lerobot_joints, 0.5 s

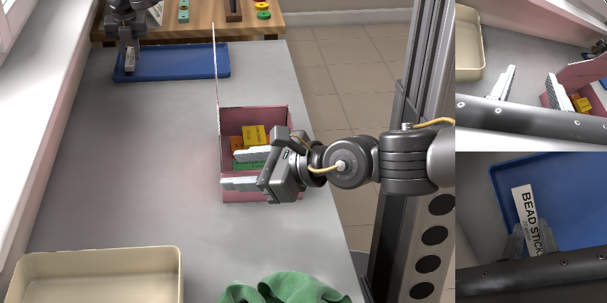R joints 32 12 15 44 24 -74 50, 551 -509 37, -1 -16 -99, -100 4 0, 25. L joints -36 38 -5 121 -15 -4 40, 346 267 193, 76 -53 -38, -47 -85 25, 50. Torso joints 927. Base. Camera 429 1035 775, -8 -81 -58, -99 11 -3
{"right_j1.pos": 31.8, "right_j2.pos": 12.4, "right_j3.pos": 14.8, "right_j4.pos": 44.1, "right_j5.pos": 23.5, "right_j6.pos": -74.0, "right_j7.pos": 50.3, "right_grip.pos": 23, "left_j1.pos": -36.1, "left_j2.pos": 38.3, "left_j3.pos": -4.5, "left_j4.pos": 121.2, "left_j5.pos": -15.4, "left_j6.pos": -4.2, "left_j7.pos": 40.4, "left_grip.pos": 45, "t1.pos": 926.8, "forward.pos": 0.0, "left.pos": 0.0, "turn_left.pos": 0.0}

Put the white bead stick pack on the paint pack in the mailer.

{"right_j1.pos": 11.4, "right_j2.pos": 11.8, "right_j3.pos": 5.1, "right_j4.pos": 84.3, "right_j5.pos": 28.8, "right_j6.pos": -94.5, "right_j7.pos": 40.9, "right_grip.pos": 20, "left_j1.pos": -36.0, "left_j2.pos": 38.3, "left_j3.pos": -4.5, "left_j4.pos": 121.2, "left_j5.pos": -15.4, "left_j6.pos": -4.2, "left_j7.pos": 40.4, "left_grip.pos": 45, "t1.pos": 926.8, "forward.pos": 0.1, "left.pos": 0.0, "turn_left.pos": 0.0}
